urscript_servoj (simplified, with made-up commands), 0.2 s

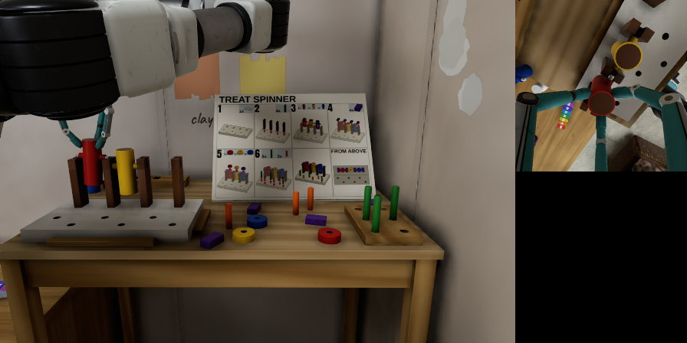R joints 110 33 -85 111 -73 93 76, 408 -12 171, -1 8 -100, -100 -7 0, 32, tips 0 -22 199, 20 11 199, -20 11 199. Torso joints 282. Camera -298 -439 287, 97 9 -24, 9 -100 -1
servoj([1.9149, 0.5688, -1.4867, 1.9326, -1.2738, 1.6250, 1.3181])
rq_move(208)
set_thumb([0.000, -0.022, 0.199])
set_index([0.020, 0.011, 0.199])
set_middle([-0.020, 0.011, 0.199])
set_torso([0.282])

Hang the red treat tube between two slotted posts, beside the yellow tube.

servoj([1.9298, 0.5174, -1.5113, 1.9115, -1.2828, 1.6571, 1.3422])
rq_move(230)
set_thumb([0.000, -0.004, 0.193])
set_index([-0.004, -0.002, 0.190])
set_middle([0.004, -0.002, 0.190])
